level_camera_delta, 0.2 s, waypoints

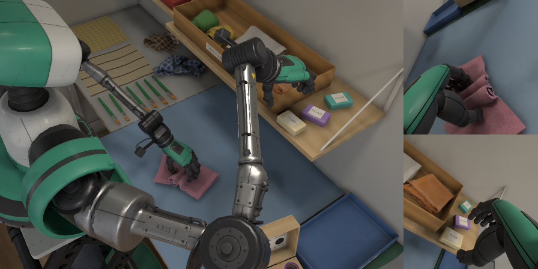R 191 588 651, 18 98 11, 81 -21 55, 61, tips 15 9 124, 21 85 125, 4 85 125, -13 86 121, -28 88 109. L -62 1072 774, 1 100 -1, -90 1 43, 49, tips 16 -22 124, 21 -82 126, 4 -89 125, -12 -88 122, -28 -89 109. Base. Camera 1092, 1 75 67, 100 -1 0

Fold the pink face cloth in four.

R500500500500500500501t500501500i499500500m501500500r500499500l500500500 L499503501500500501492t500499499i500507499m500508500r500512500l500511501 B500500500
